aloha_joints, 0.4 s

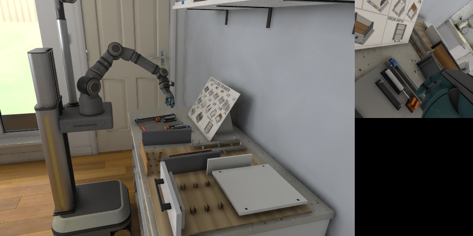R joints -41 42 -43 93 -15 54 91, 521 -42 111, -6 -5 -100, 21 -98 3, 28, tips 13 12 92, 13 68 92, 5 36 62. Torso joints 495. Base. Camera 182 -1472 627, 25 90 -37, 97 -26 2
[-0.711, 0.731, -0.746, 1.619, -0.263, 0.948, 1.596, 0.34, 0.013, 0.012, 0.092, 0.013, 0.068, 0.092, 0.005, 0.036, 0.062, 0.495, 0.000, 0.000, 0.000]

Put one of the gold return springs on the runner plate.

[-0.497, 0.457, -0.815, 1.993, -0.448, 0.432, 1.196, 0.09, 0.014, 0.025, 0.090, 0.014, 0.054, 0.091, 0.005, 0.036, 0.062, 0.495, 0.000, 0.000, 0.000]
